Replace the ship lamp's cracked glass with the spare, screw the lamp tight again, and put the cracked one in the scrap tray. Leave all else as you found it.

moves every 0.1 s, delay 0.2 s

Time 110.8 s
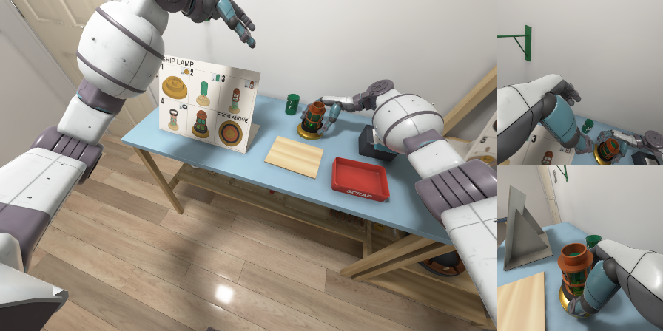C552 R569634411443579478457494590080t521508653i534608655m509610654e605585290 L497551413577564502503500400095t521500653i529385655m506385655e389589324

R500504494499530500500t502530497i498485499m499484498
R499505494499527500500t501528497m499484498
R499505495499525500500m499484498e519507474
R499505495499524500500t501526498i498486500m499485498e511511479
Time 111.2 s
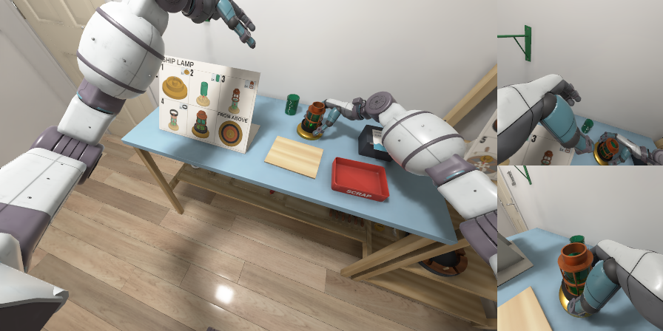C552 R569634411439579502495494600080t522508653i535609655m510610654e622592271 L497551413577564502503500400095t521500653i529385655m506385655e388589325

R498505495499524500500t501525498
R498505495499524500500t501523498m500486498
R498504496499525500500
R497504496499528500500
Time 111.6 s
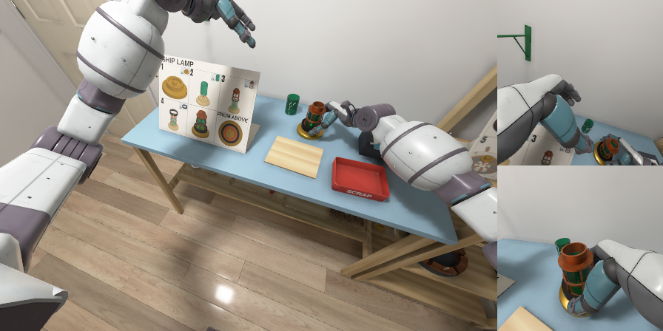C552 R568634411443579523529493595081t522509653i535609654m509610654e627594262 L497551413577564502503500400095t521500653i529385655m506385655e389588325

R497504496498532500500
R496504496498536500500e467533505
R496504497499540499500e458530515
R496504497499544499500e449526524
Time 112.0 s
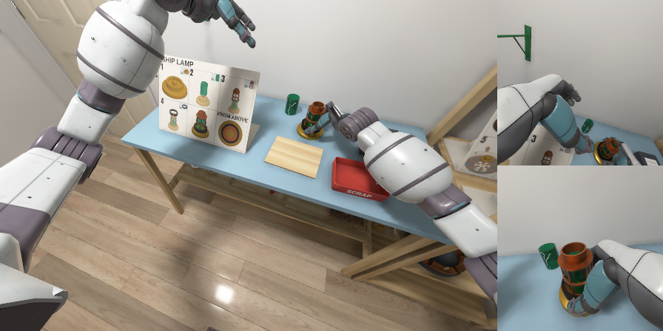C552 R568634410455578543562494578081t522509653i535610654m510611654e622605259 L497551413577564502503500400095t521500653i529385655m506385655e388588325

R495503498499545500500e442521532
R495503499498543500500e440513536
R496503499498536500500e447505534
R497503500498527500500i497488500m499488499
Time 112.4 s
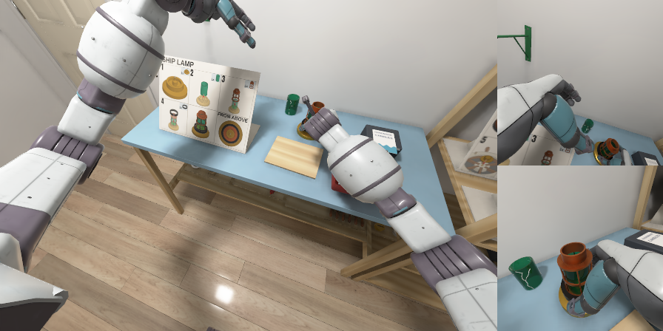C552 R568634410480578560592494539081t523508653i535609655m510610654e603616267 L498551413577564502503500400095t521500653i529385655m506385655e389589325

R499503499499516500500
Rt501524499i497489500
hold
Rm499489499
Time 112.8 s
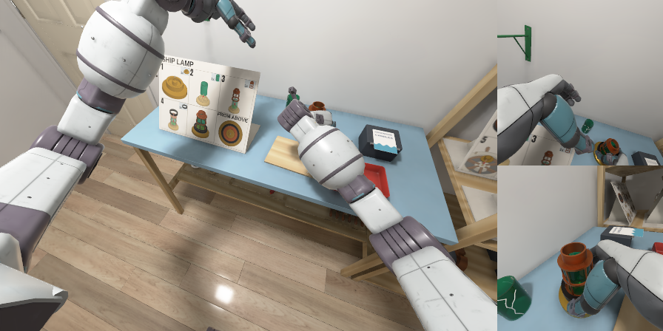C552 R567634410509578562600493494081t522507653i535608655m510609654e587617277 L498551413577564502503500400095t521500653i529385655m506385655e389588325

Rt500523499
Rt500511500i499495500m500495500
R501502500499500501500t499500500i501500500m501500500
R501501500t500499500i500501500m500501500
R501500500499499501500
R501499500499495501500t500501500i499501500m500501500
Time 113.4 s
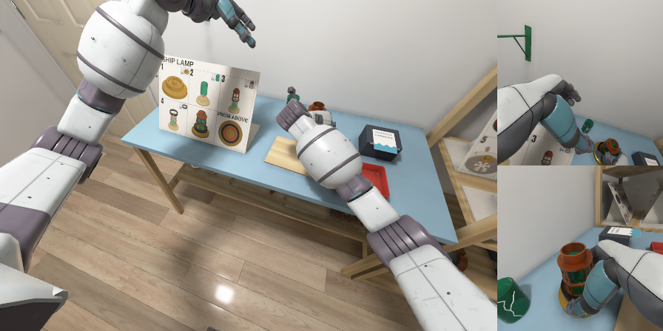C552 R567634410510578562600493493083t523505653i535608655m510609654e587617278 L497551413577564502503500400095t521500653i529385655m506385655e389588325

R502499500500488500500t499500500i500502500m500502500
R503499499500477500500t499496500i500506500m500505500e535499478
R505500499500467500500t499494500i500506500m500506500
R507500500500458501500t499496500i499504500e560488465
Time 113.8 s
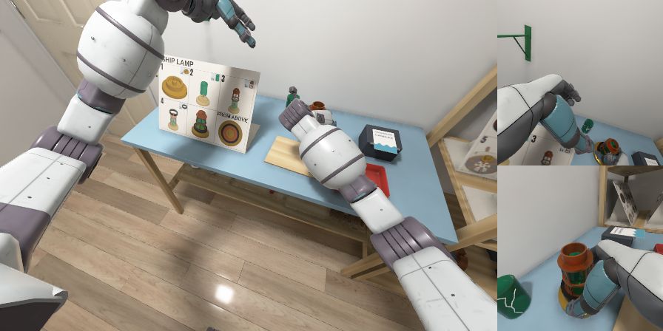C552 R567634410505579561600494501086t523504653i535610655m510611654e590617276 L497551413577564502503500400095t521500653i529385655m506385655e389588324

R506502501500453501500t499499500e562480466
R505499501501454502500m499500500e557472473
R503499501501458502500e546468482
R504498502501462502500t500501500
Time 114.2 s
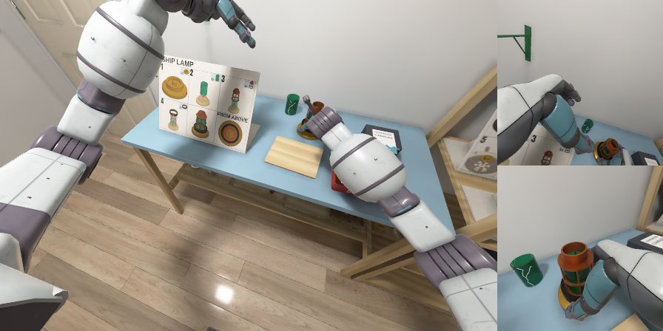C552 R568634410474580555586493551097t522499653i534616655m510616654e610613264 L497551413577564502503500400095t521500653i529385655m506385655e388588325

R504499503500467501500
R504499503500472501500
R502499503500475502500
R503499503500476502500
